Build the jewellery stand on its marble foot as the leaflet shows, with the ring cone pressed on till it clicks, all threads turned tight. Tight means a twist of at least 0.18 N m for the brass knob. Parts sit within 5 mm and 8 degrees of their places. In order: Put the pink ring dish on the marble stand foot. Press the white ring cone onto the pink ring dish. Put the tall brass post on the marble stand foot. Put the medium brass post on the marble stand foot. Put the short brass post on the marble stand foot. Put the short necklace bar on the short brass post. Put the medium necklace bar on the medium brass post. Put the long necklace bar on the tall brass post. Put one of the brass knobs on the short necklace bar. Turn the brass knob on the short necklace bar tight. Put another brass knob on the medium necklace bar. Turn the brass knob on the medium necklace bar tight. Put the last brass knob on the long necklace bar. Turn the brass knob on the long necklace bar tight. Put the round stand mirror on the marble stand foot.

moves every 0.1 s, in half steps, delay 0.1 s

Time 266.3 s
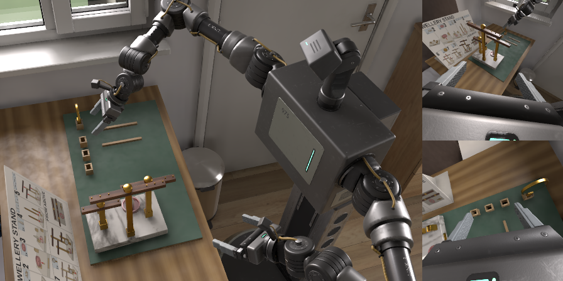C549 R428838549441578483479505598092e498758612 L540788419431546556567513573110e635761339

R462546592501488520500
R465546588500490518500
R472540571499494512500
R479530551499496507500
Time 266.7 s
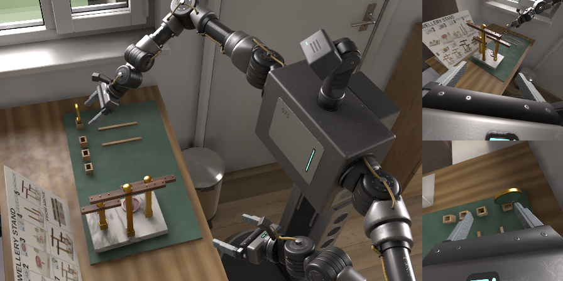C549 R420848569432570479471501596092e506764619 L540788419431546556567513573110e635761339

R489518526
R495510512
R497502504
hold
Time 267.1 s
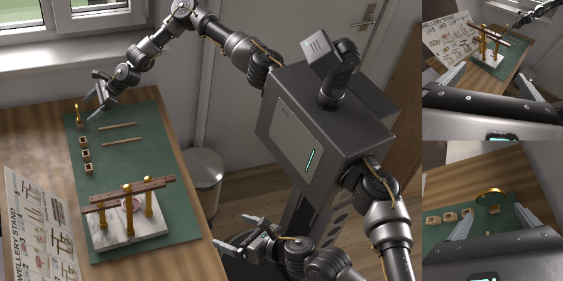C549 R417853576431568477469500595092e507766619 L540788419431546556567513573110e635761339

R500500500
hold
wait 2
R487504493
R474510489
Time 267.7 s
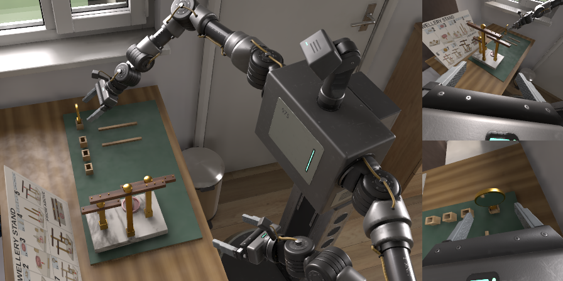C549 R417853577431568477469500595092e507766619 L540788419431546556567513573110e635761339

R463514485
R460514485
R464512487e475516473
R473508491e480516479
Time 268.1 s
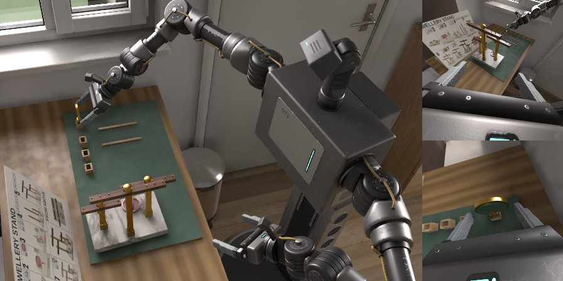C549 R410856574431568477469500595092e500767613 L540788419431546556567513573110e635761339

R485504497
R492500497
R497500499
hold
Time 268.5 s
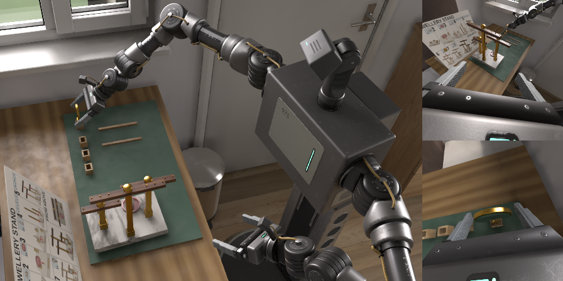C549 R406857573431568477469500595092e498769611 L540788419431546556567513573110e635761339

hold
R500500500500500500468
hold
hold
hold
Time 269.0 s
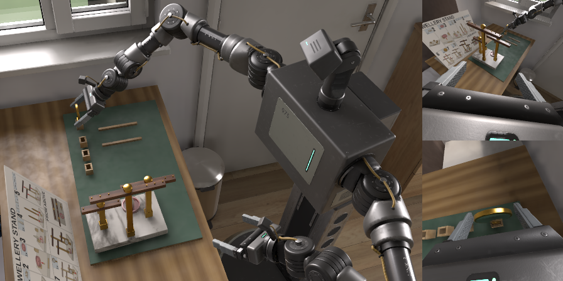C549 R406857573431568477469500595082e498769610 L540788419431546556567513573110e635761339

hold
hold
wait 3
R500488500
R500474500
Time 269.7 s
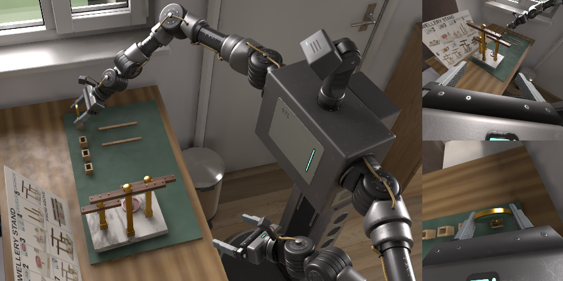C549 R406857573431568477469500595070e498769610 L540788419431546556567513573110e635761339

R500454500
R503444496500498500500
R509444477500486500500
R515452451500472500500
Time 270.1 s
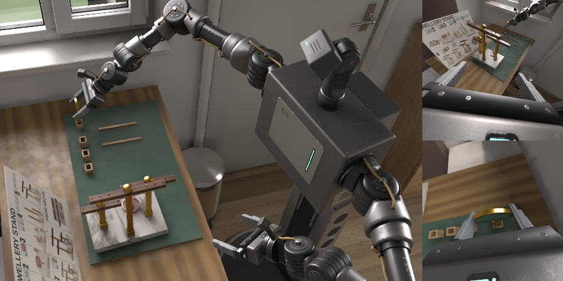C549 R406847572431568476467500595070e500766613 L540788419431546556567513573110e635761339

R523466432500466500500
R527480418500462500500
R530488410500460500500
R532490409500460500500
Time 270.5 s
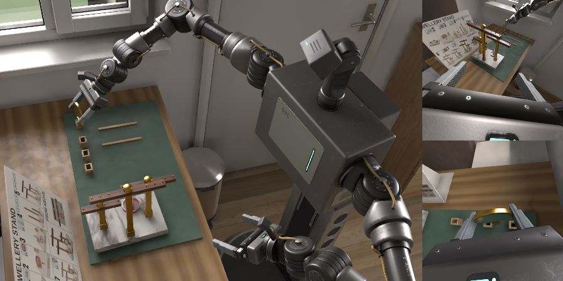C549 R411841557439568460445500583070e501764615 L540788419431546556567513573110e635761339

R533492408500460500500e477490478
R533492411500462500500
R532492409500462500500
R533494411499462498500
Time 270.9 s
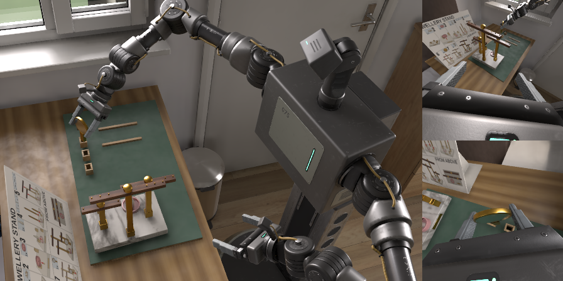C549 R418840538453569445423499564070e497762610 L540788419431546556567513573110e635761339

R533494413499460498500
R535494412500460500500
R535492412500460500500
R535492412500462500500e467490450
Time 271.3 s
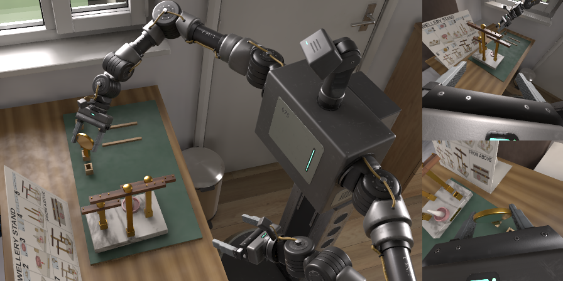C549 R425839519471569433408500540070e491762603 L540788419431546556567513573110e635761339

R534494414500462500500e464488444
R534494414500460500500e463488438
R534494417500460500500
R534492417500462500500
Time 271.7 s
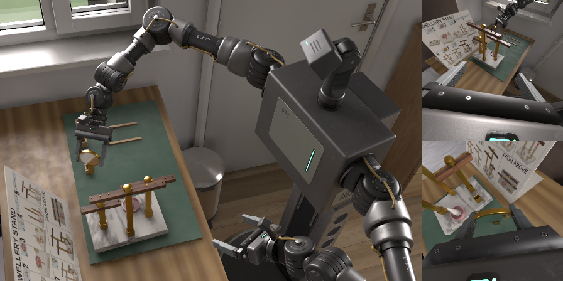C549 R433838501491569428401500512070e484760591 L540788419431546556567513573110e635761339

R534494419499462498500
R534496419499462498500
R534500422500462500500
R531504425500464500500
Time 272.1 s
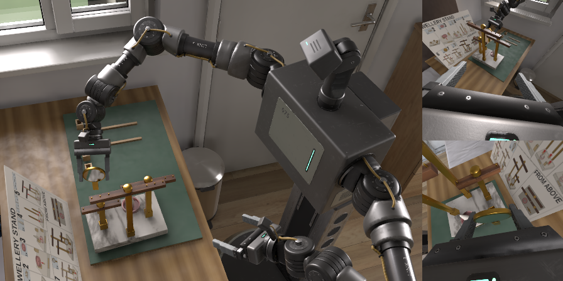C549 R440837484512568428401500484070e477759576 L540788419431546556567513573110e635761339

R523512445500470500500
R516518465498478501500
R510518484
R503512496
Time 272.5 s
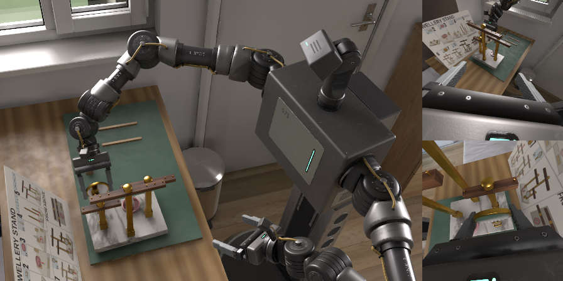C549 R445840473526568432407500464070e474761560 L540788418431546556567513573110e635761339

R501506502500500500500
hold
R500500500
hold
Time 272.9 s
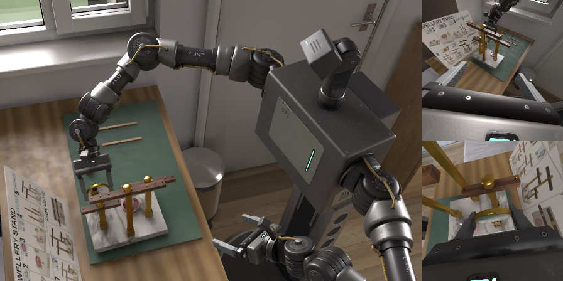C549 R445841473526568432407500464070e474762559 L540788419431546556567513573110e635761339

hold
hold
R501502502
R500504500
R500506500
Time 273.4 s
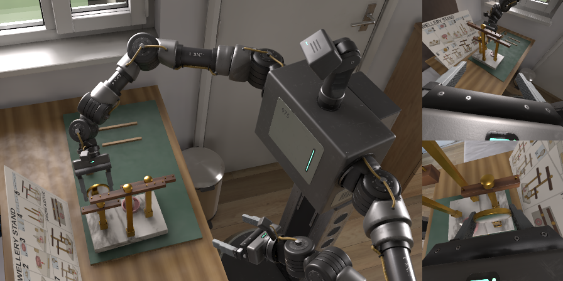C549 R445841473526568432407500464070e474762559 L540788419431546556567513573110e635761339

R500506500
R501508502
R501510502
R500508500
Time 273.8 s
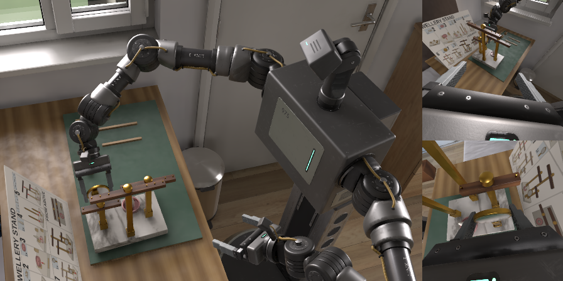C549 R445843473526568432407500464070e474763559 L540788419431546556567513573110e635761339

hold
hold
hold
R500510500
R500522500
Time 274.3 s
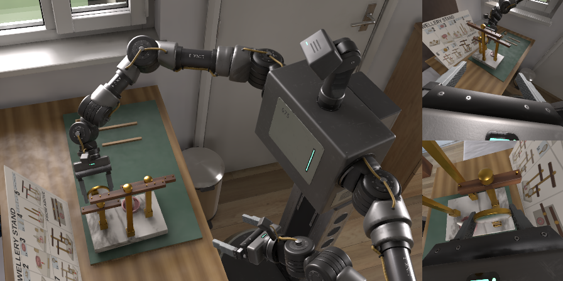C549 R445844473527568432407500464070e473764558 L540788419431546556567513573110e635761339

R500528500
R498524501
R500516500
R500508500501500502513
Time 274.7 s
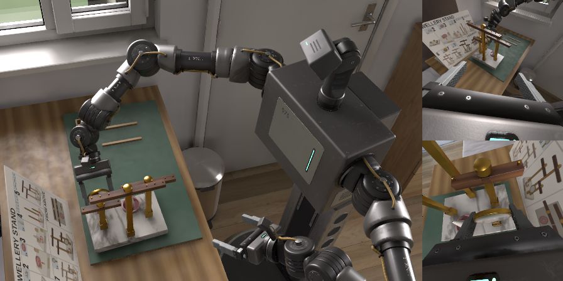C549 R445849473527568432407500464070e474767557 L540788419431546556567513573110e635761339

R500504500
hold
hold
R500500500
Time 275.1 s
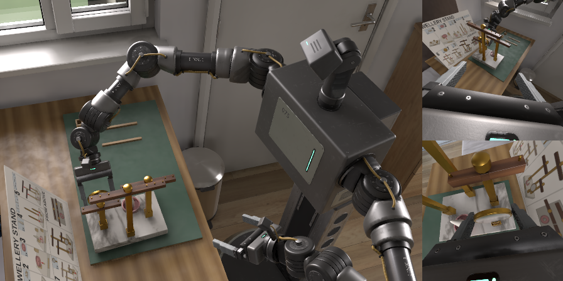C549 R445850473526569432407500464083e474768557 L540788419431546556567513573110e635761339

hold
hold
R495496512
R491492525
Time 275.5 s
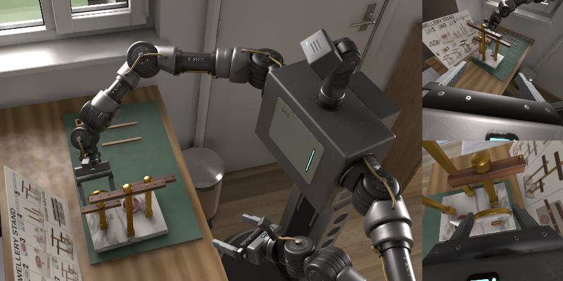C549 R445850473526569432407500464083e474768557 L540788419431546556567513573110e635761339

R485486541
R480482553
R472476568
R471472578
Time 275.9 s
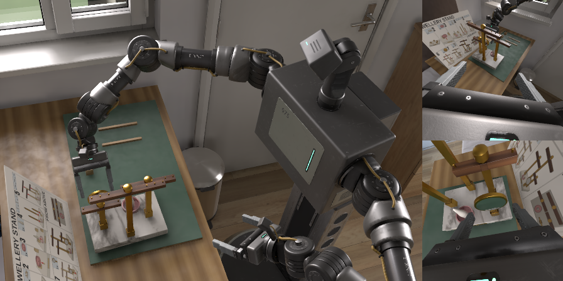C549 R441847483526569432407500464083e474766561 L540788419431546556567513573110e635761339

R475474569
R482482552
R490490528
hold
